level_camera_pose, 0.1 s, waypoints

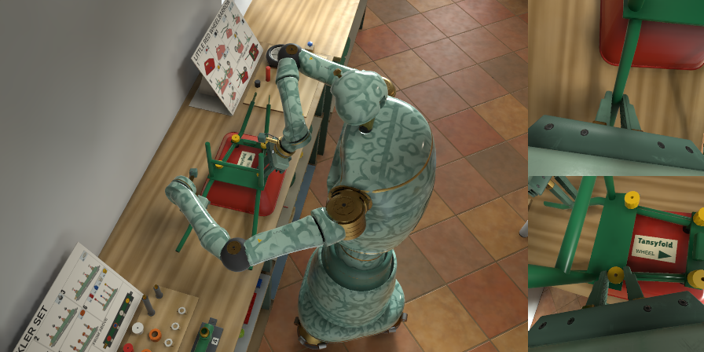R -5 1431 1075, -54 84 -7, -14 -1 99, 27. L -218 1494 967, 15 94 31, 91 0 -42, 15. Base. Camera 2391, 0 80 59, 100 0 0
R499858519446584493486499599027 L446874492515594531591500458015 B500500500

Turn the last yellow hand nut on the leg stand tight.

R499858518445584503505500600000 L445874492515594531590500456000
